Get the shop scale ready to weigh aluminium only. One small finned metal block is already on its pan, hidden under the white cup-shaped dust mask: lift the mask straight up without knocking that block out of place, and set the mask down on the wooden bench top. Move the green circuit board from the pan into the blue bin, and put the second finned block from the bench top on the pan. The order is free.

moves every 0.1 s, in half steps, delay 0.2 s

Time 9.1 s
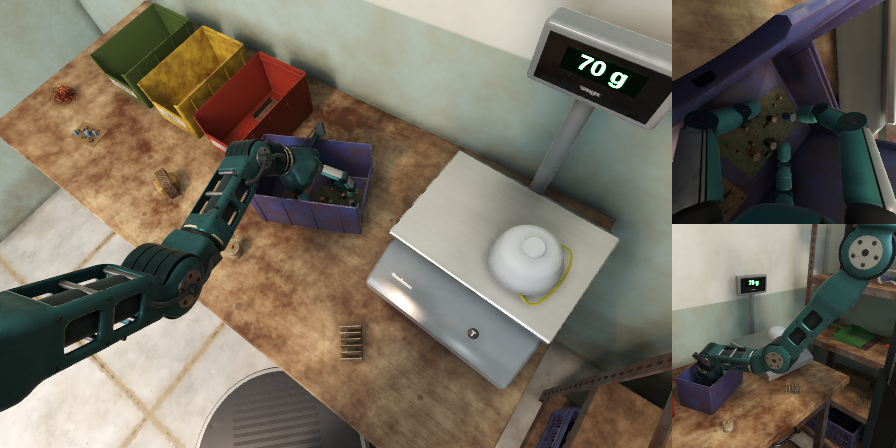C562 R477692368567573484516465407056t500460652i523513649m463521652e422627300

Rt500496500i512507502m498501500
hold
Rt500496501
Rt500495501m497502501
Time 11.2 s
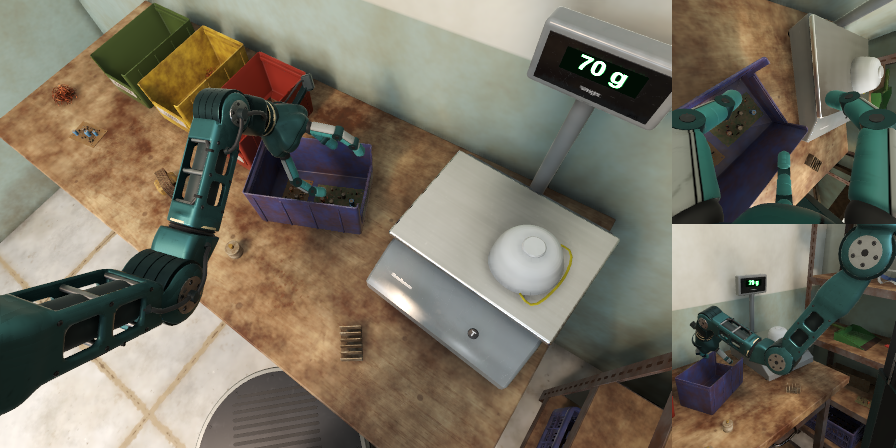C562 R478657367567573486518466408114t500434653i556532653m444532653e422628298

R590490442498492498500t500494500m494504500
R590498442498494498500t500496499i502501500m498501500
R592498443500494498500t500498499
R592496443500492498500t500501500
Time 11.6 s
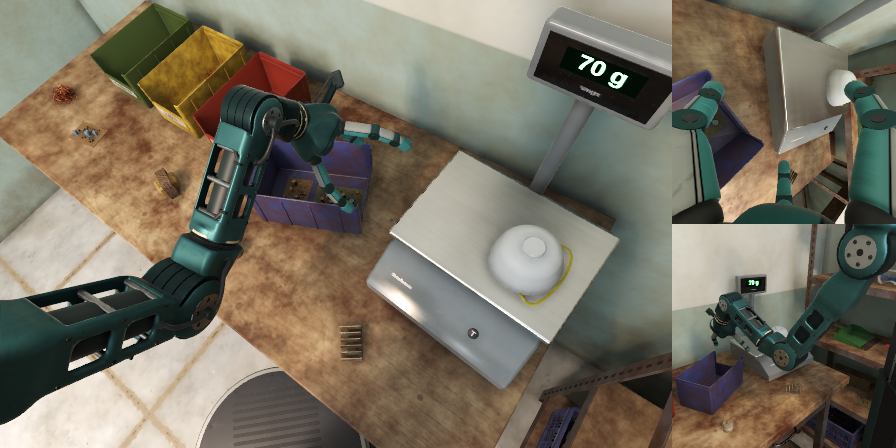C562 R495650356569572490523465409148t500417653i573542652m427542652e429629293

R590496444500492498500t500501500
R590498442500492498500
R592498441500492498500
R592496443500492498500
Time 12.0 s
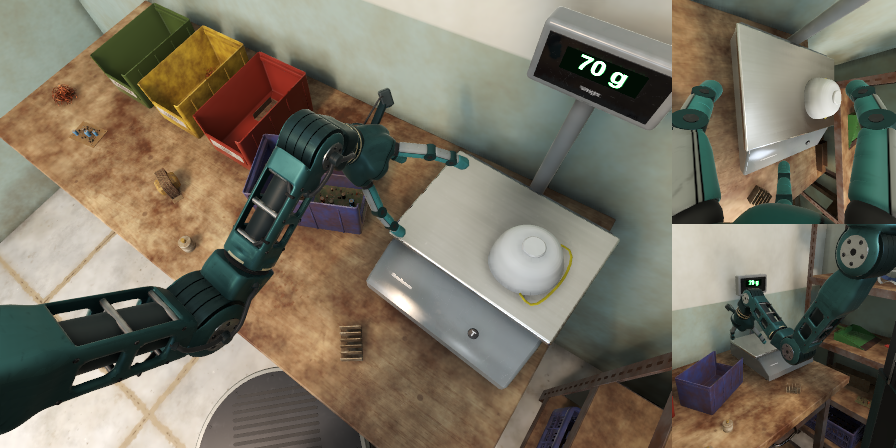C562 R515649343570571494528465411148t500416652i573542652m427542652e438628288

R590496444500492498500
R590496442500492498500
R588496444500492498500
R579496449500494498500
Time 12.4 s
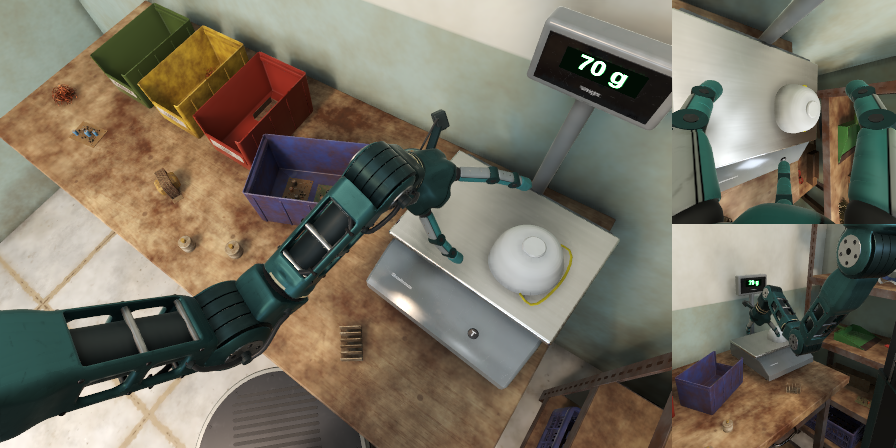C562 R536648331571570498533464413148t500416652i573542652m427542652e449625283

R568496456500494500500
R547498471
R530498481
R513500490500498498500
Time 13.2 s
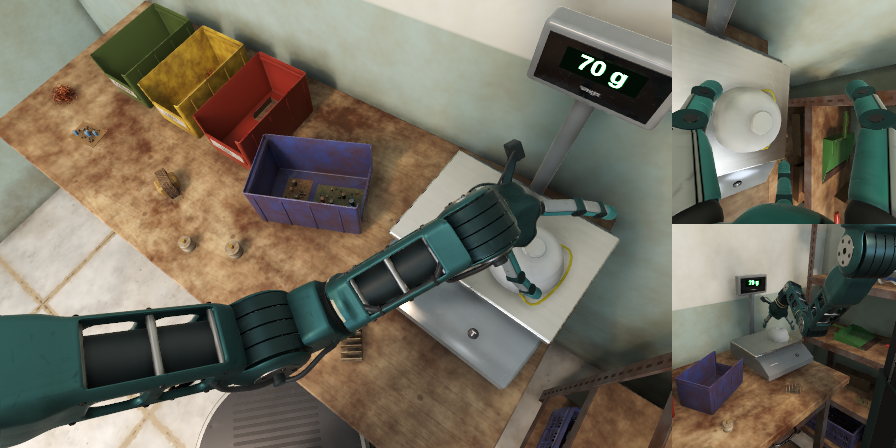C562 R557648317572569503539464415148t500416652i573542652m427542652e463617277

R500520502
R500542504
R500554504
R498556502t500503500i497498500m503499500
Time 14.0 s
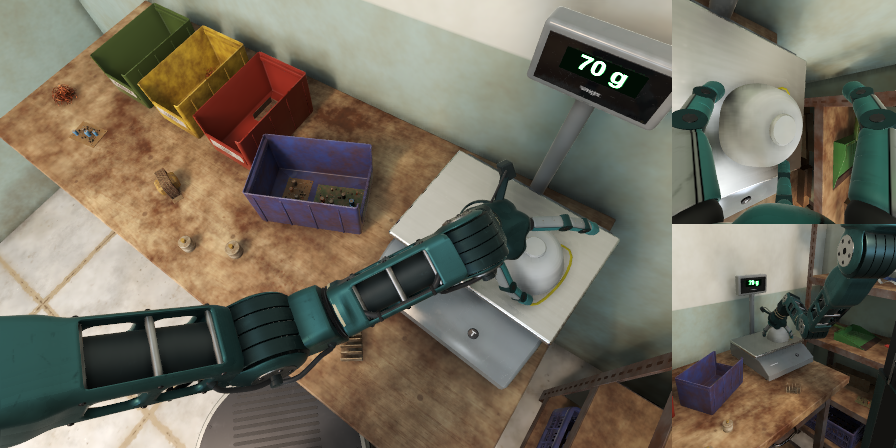C562 R558661318572569503538464415145t500419653i570540653m430540653e462618277

Rt500498499i502501498m498501498
Rt500501500i498499500m501499500
Rt500500499i501501499m498501499
Rt500506499i496498499m504498499
Rt500511499i491495499m508495499
Rt500511500i491495500m509495500
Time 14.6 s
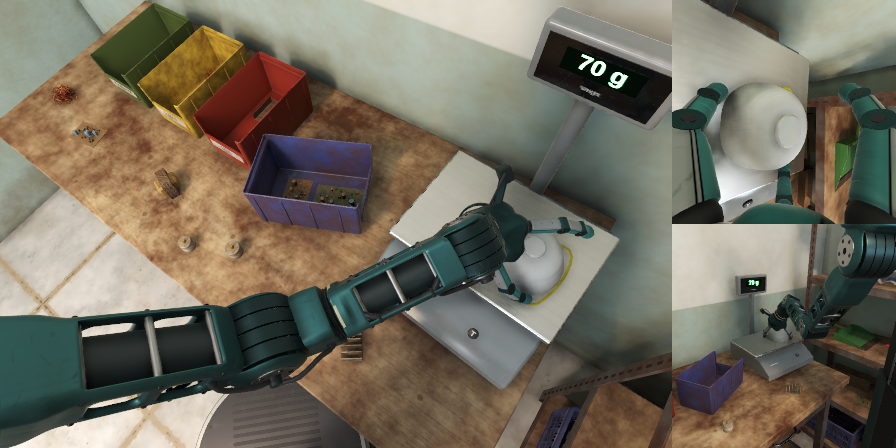C562 R558662318572569503538464415139t500422653i567539653m433539653e462618277

Rt500508500i490494500m510494500
Rt500494500i490494500m499501500
Ri490494500
Rt500500501i499500500m503498500
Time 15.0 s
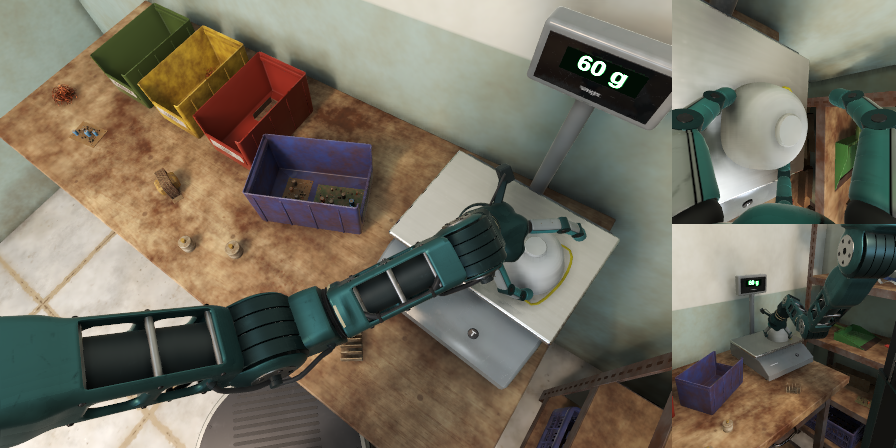C562 R558662318572569503538464415118t500431652i555532653m440535652e462618277

Rt500509501i496498501m511494501
Rt500514501i491495500m516491501
Rt500502500i496498500m499501500
Rt500504500i500500499m503498500
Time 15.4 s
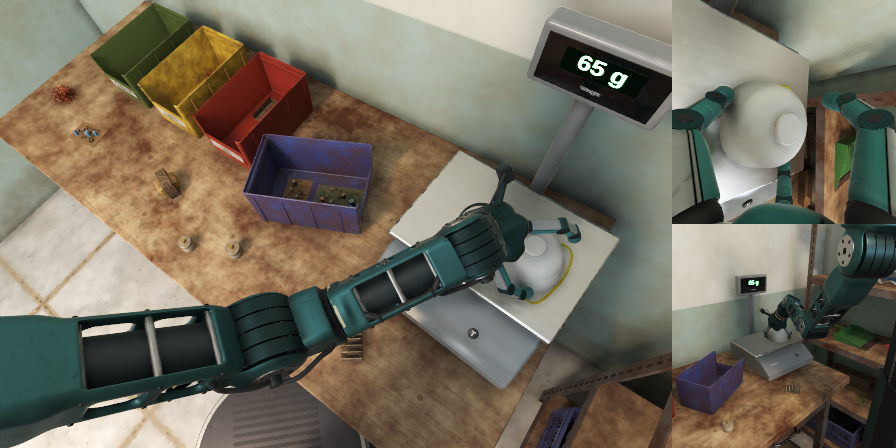C562 R558662318572569503538464415113t500429653i549528653m442533653e462618277

Rt500507500i498499499m508495500
Rt500511500i492496499m514492501
Rt500511501m514492501
Rt500515500i491495499m518490500
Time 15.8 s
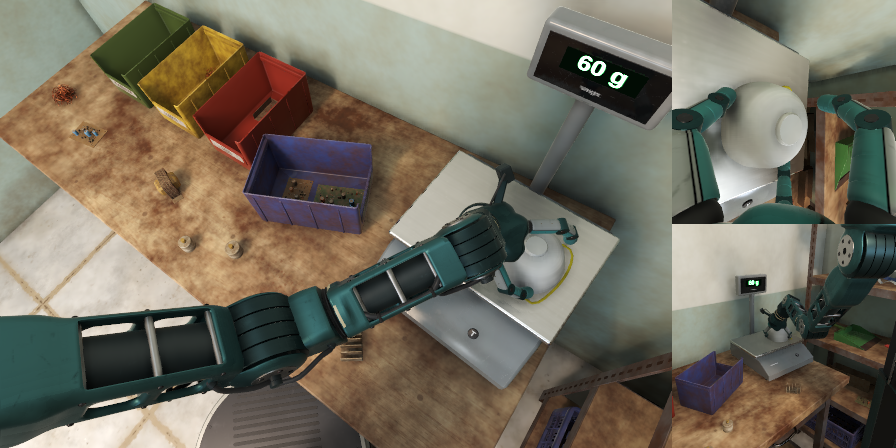C562 R558662318572569503538464415108t500431652i544525652m442533652e462618277

Rm517491500
Rm516491500
hold
hold
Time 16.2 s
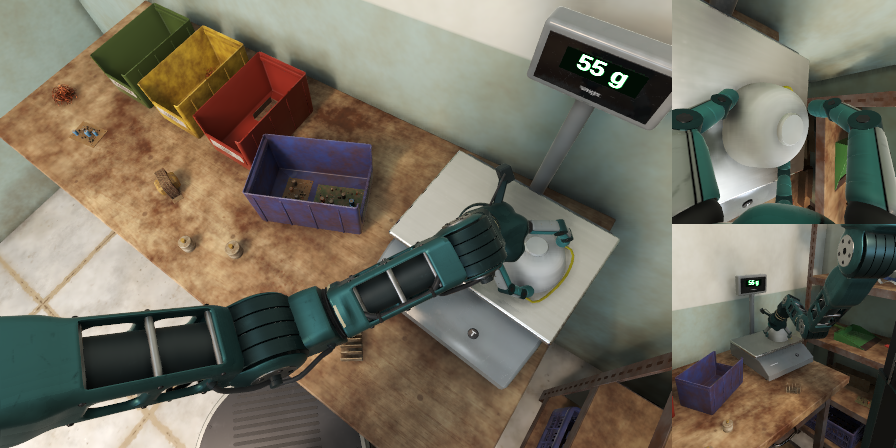C562 R558662318572569503538464415097t500434652i535520651m444532653e462618277

R500480500
R500456498
R493432493
R484424484m515493500
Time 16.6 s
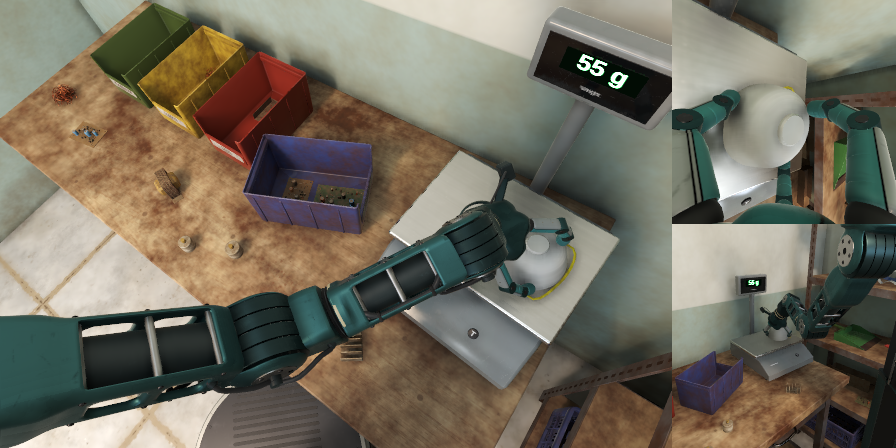C562 R558659318572569503538464415094t500436652i534520651m445532653e462618277

R460452462m514493500
R437492439m514494500
R424518428m514494500
R423526426m513494500
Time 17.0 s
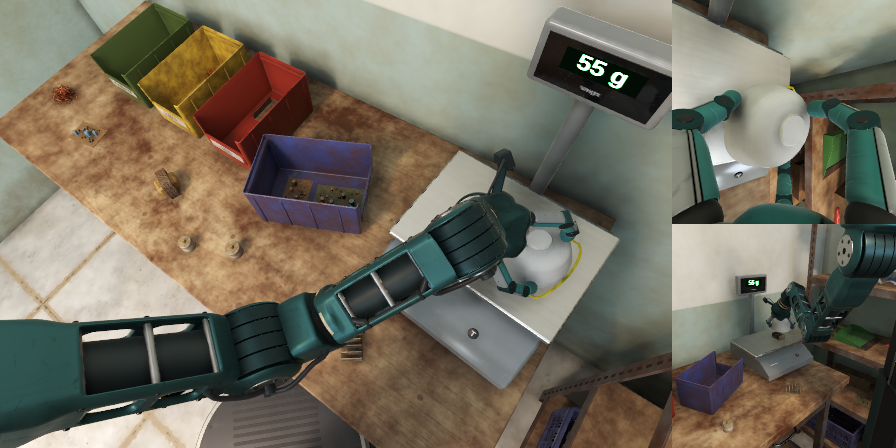C562 R552648312572569503539464415092t500437652i534520651m447531653e460620275

R423530426m513495500
R424530428m512495499
R424530428t500508501m511496500
R424532428500498502500t500507501i501500501m510497500
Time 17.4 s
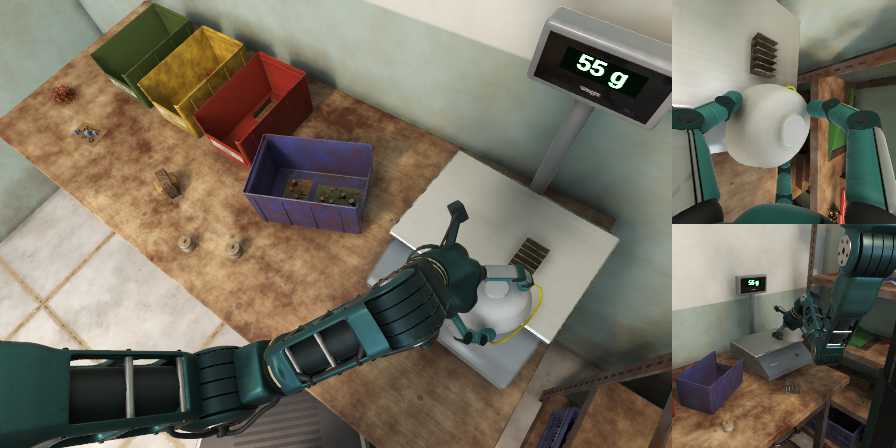C562 R535653296572569503538464415090t500438652i534520651m449530653e444632265

R426534428t500506501i502501501m508498500
R428540430t500505500m508498500
R433552437i502501500m508498500
R442566446t500504500m508498500
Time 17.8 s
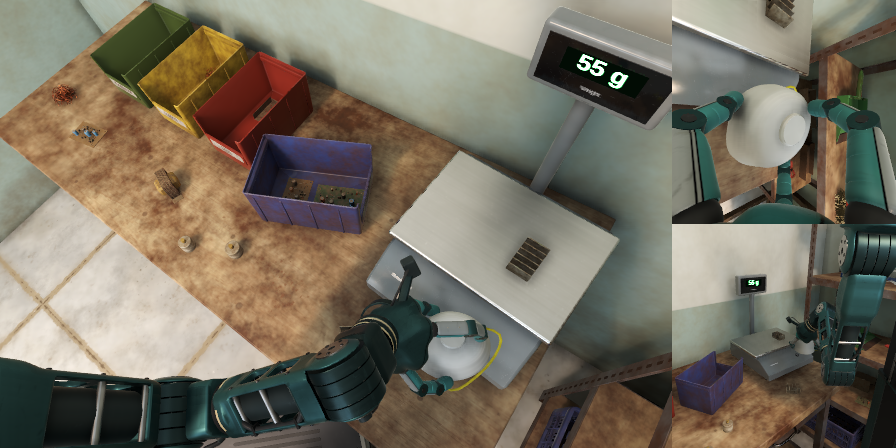C562 R519660281572569505540464415090t500439653i535520652m449529653e426639258

R462582464m508498500
R482592482t500510500i495497499m513495499
R493584495m513495499
R500568498m512496499
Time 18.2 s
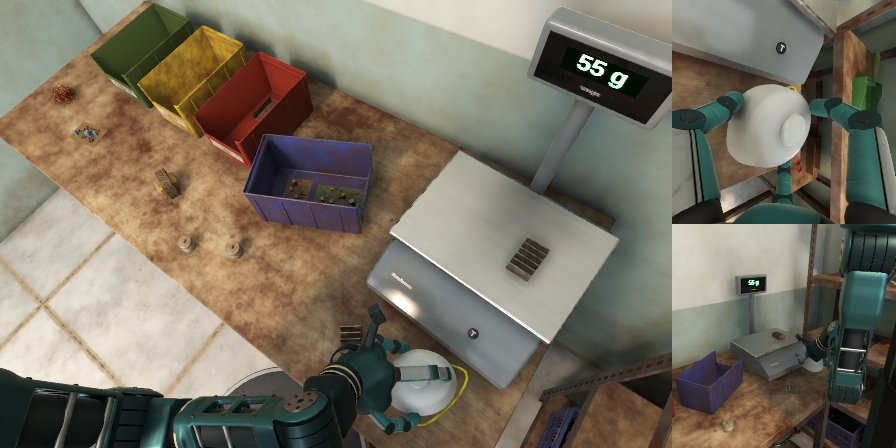C562 R508675271572569504540464415090t500440653i536521652m450529653e410641255

R500550500t500508500i499500500m510497500
R498532500t500505500i501500500m507499500
R498514500t500501500m502500500
Rt500499500m499500500
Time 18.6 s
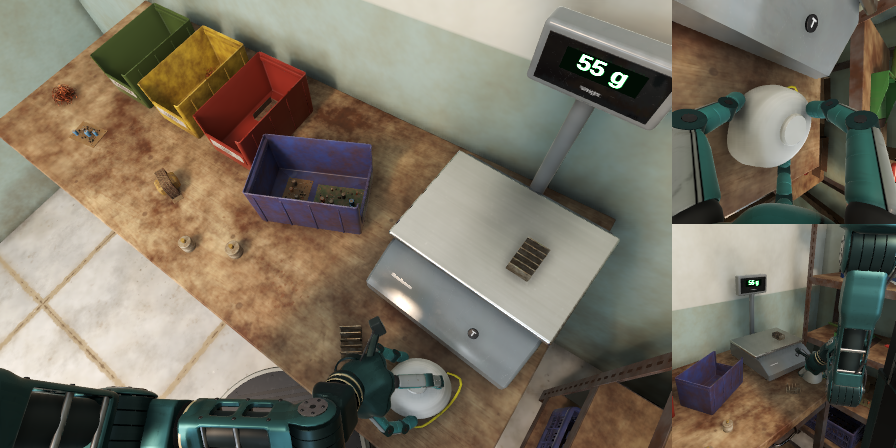C562 R508689270572570504540464415086t500441653i533519651m451528652e408641255

R500498500t500498500i501500500m499501500
R500496500t500498500i502501500m498501500
Rt500497500i503502500m498501500
R500498500t500495500i507504500m495503500
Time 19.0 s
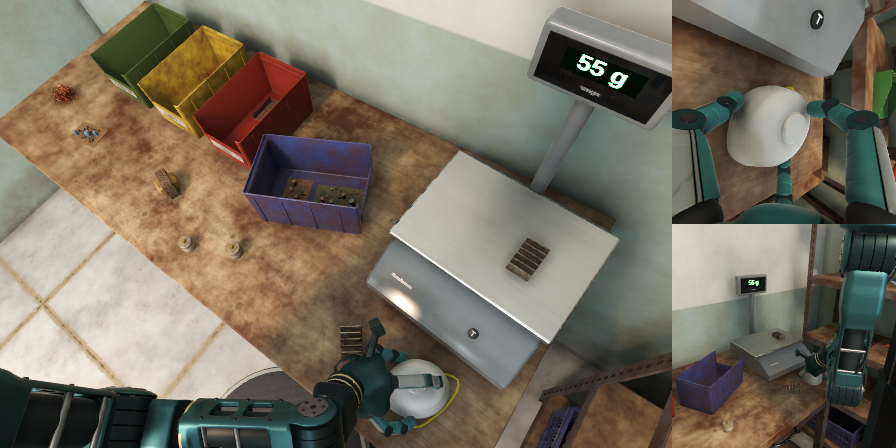C562 R508690270572570504540464415089t500439653i534519651m449529652e408641255

R500498500t500490500i516509501m491505500
Rt500487500i525514501m488507500
R500498500t500487500i523514501m488507500
Rt500493500m494504500
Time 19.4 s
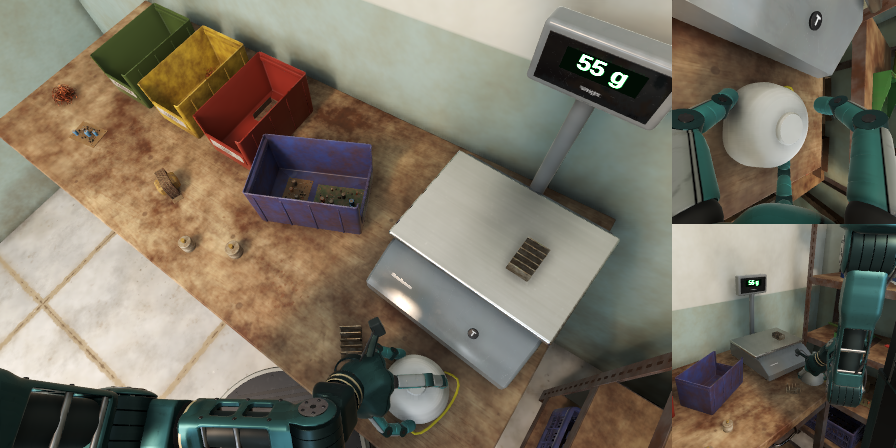C562 R508689270572570504540464415109t500431653i545526652m442533653e408641255

Rt500499500m499501500
Rt500503500
R500496500
R500482500
R500462500t500503500i499499500m502499500
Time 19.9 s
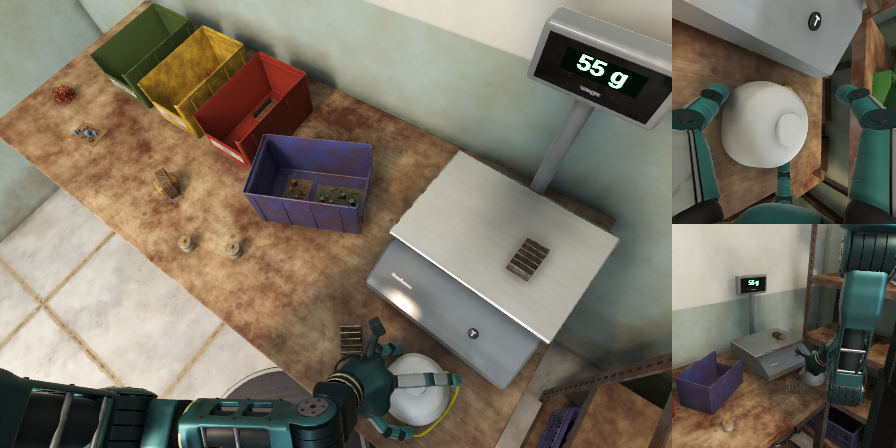C562 R508689270572570504540464415135t500423653i564537653m434538653e408641255

R496438502t500509500i494496500m507496500
R487428511t500511500i491495500m510494500
R463452532500502502500t500509500i491495500m510494500
R439486551498504504500t500506500i491495500m510494500
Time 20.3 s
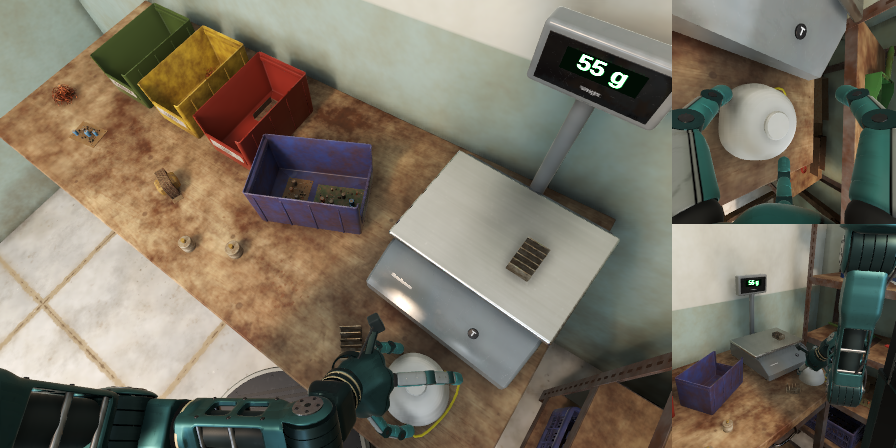C562 R508681270572570504540464415128t500428653i562536653m437536653e408641255

R430510558499504506500t500504500i491495500m510494500
R430522558501504506500t500505500i492495500m504498500
R439524551t500507500i496498500m504498500
R450520540500502504500t500505500i500500499m501500500
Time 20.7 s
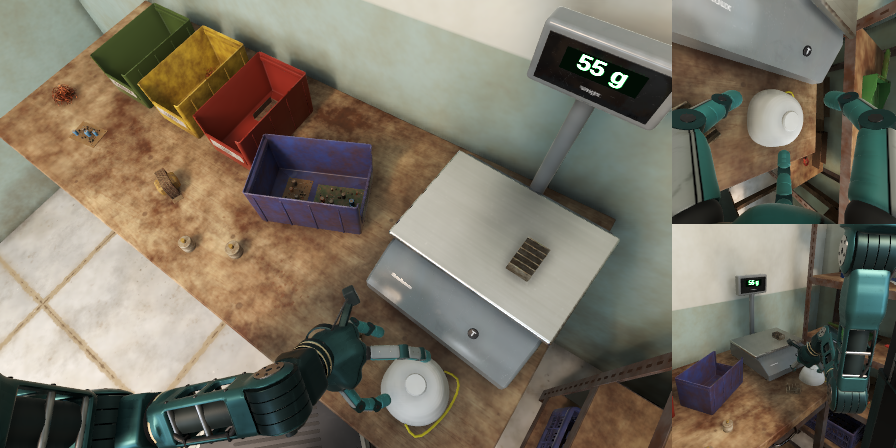C562 R496676280570572502539465415102t500438653i551529653m450529653e399641254

R465514528t500499500i495497500m507496500
R478508519t500498500i499499500m502499500
R489504509t500503500
R494502505
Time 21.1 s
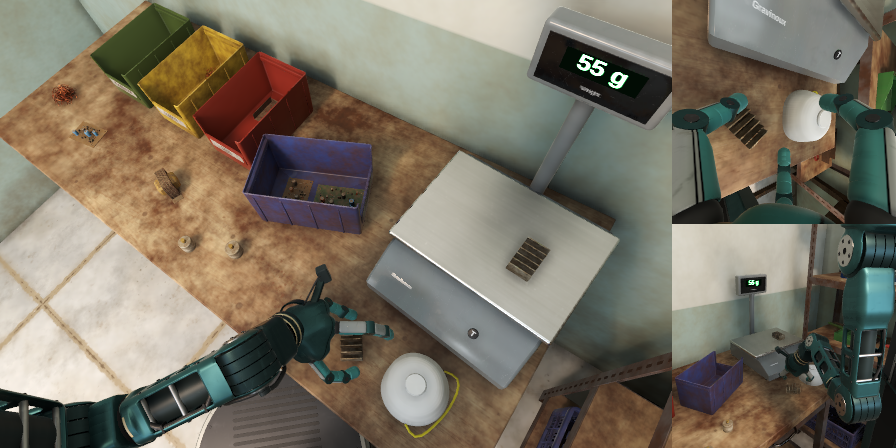C562 R485680289568574500538466414092t500444653i547527652m454527653e392639249

R498502502t500500499i499499500m501500500
Rt500503499i494497499m505497499
Rt500502500i501500500m499500500
Ri502501500
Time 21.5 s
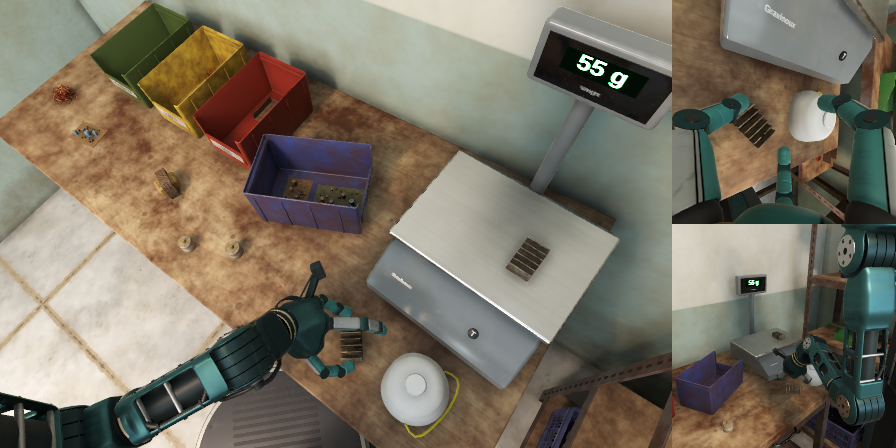C562 R484681290567574501538466414089t500445653i545526653m455526653e391639248

R500502500
R500516498
R498530498500502500500
R498540498
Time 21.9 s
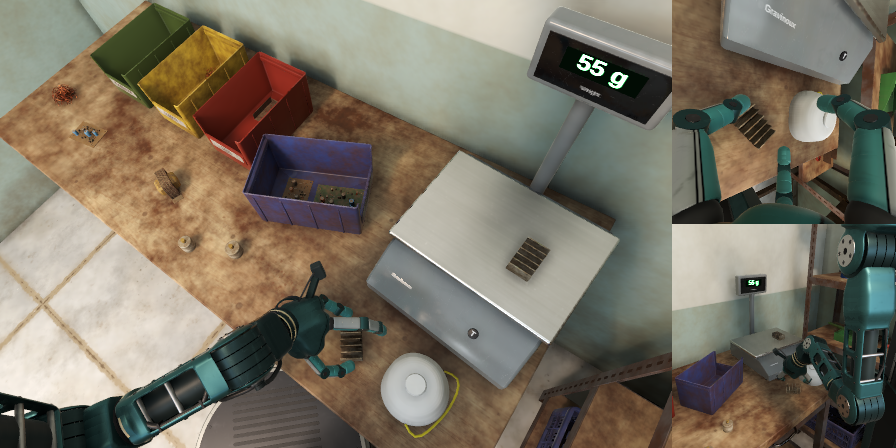C562 R484681290567574501538466414088t500447653i545526652m455526653e391639248

R498542498
R498534498
R498524500
R500512500
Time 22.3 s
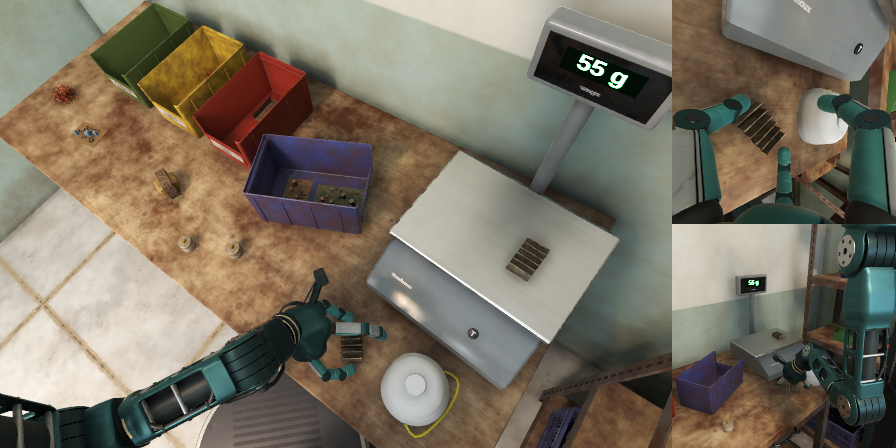C562 R483689290567574500537466414088t500447653i545526652m455526653e391639248

hold
hold
Rt500503500i498499500m502499500
Rt500508500i493496500m507496500
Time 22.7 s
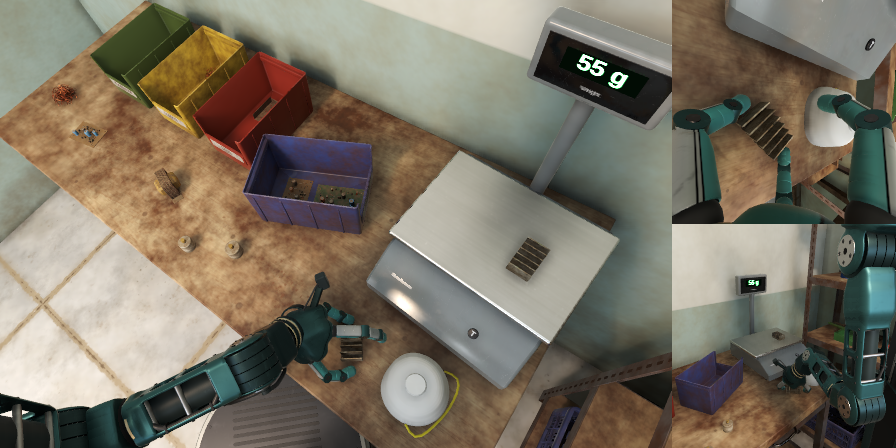C562 R483692290567574500537466414088t500447653i545526652m455526653e391639248

Rt500512500i490494500m510494500
Rt500512500i490494500m510494500
Rt500501500i499499500m502499500
Rt500504499i495497499m506496499
Rt500509497i489494497m513493496
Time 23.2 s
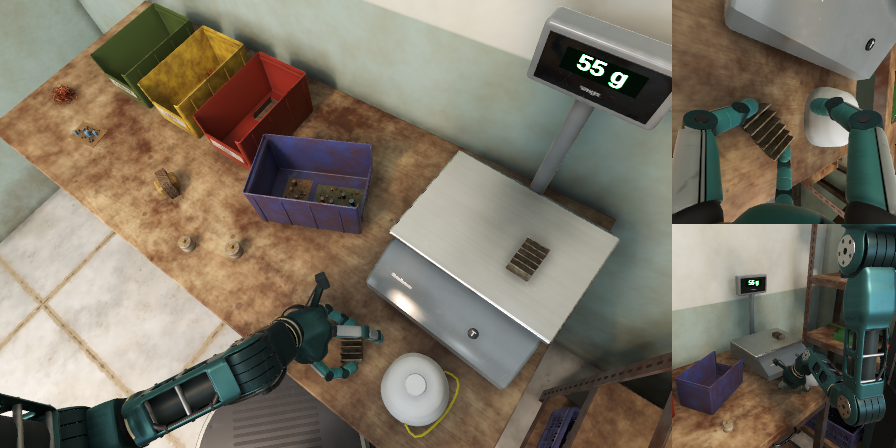C562 R483692290567574500537466414068t500458653i537521653m462522653e391639248

Rt500514496i484491495m517490495
hold
Rt500516497i492495498m518489495
hold
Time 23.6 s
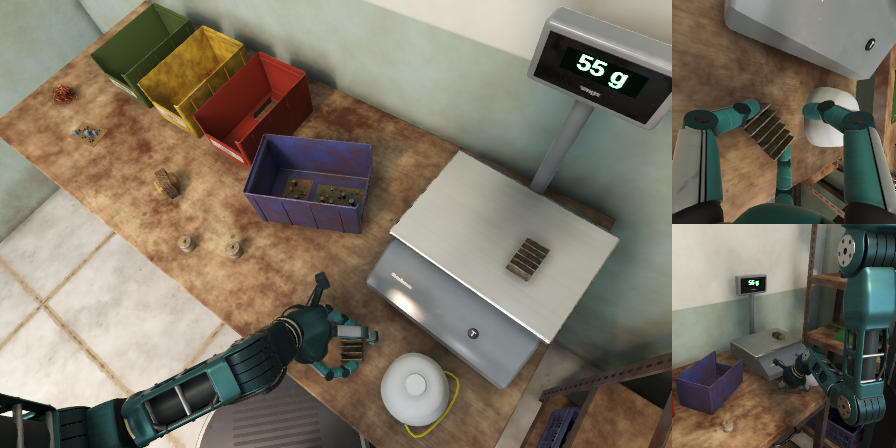C562 R483692290567574500537466414058t500459652i526515650m464521652e391639248

Ri498499500
hold
R500496500
R500476500
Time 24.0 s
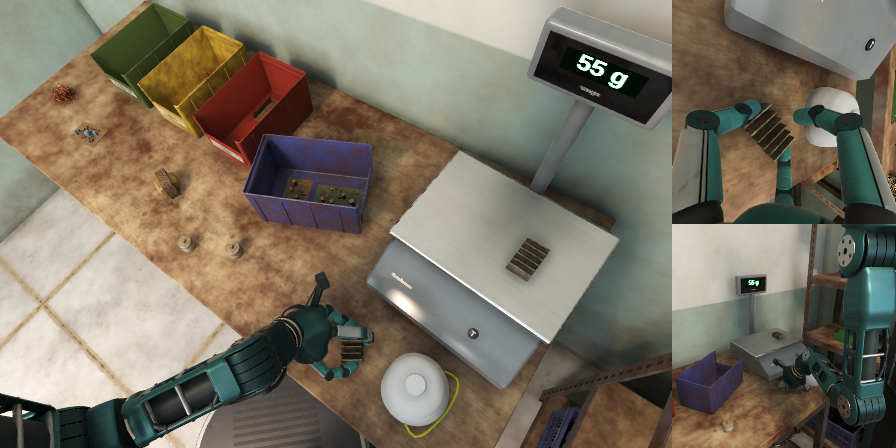C562 R483692290567574500537466414052t500460653i519511648m464521652e391639248

R500454504500498500500
R508432521500490502500
R523418540500480500500
R538422554500476500500
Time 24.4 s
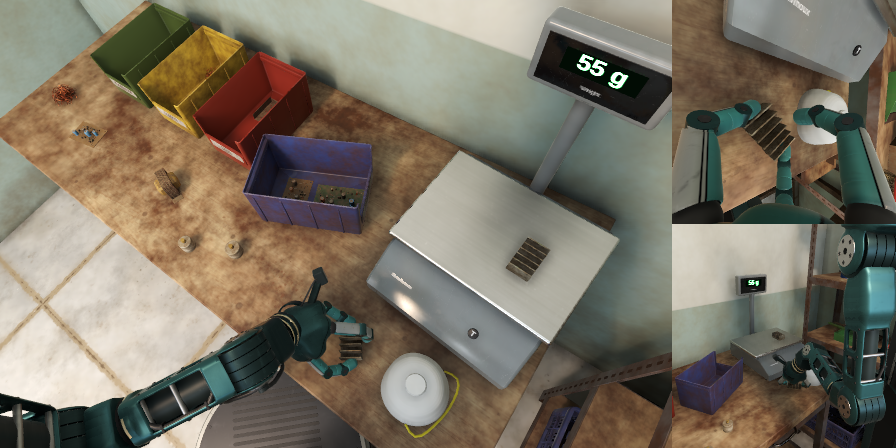C562 R483685290567574501539466414052t500460653i519511648m464521652e391639248

R553432564500474500500
R566446569500476500500
R574460570500478500500
R578470570500480502500
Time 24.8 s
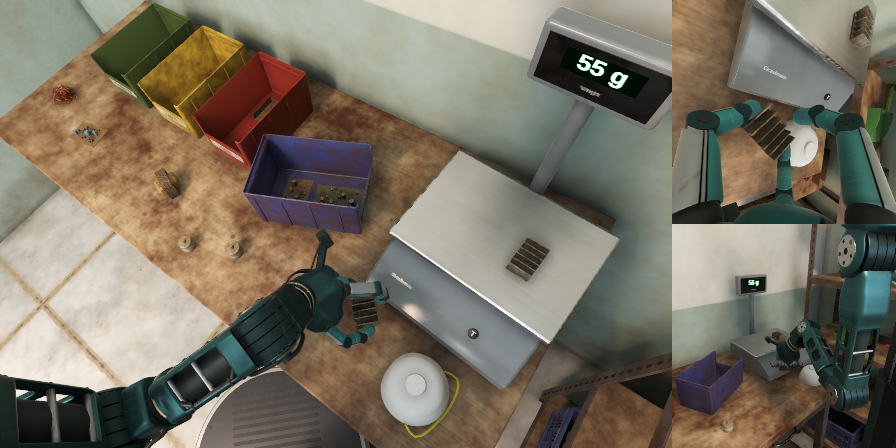C562 R493669303566574513553466423052t500460653i519511648m464521652e404641254

R580474570500482502500
R580478570500482500500
R582480569500482500500
R582482567500484500500
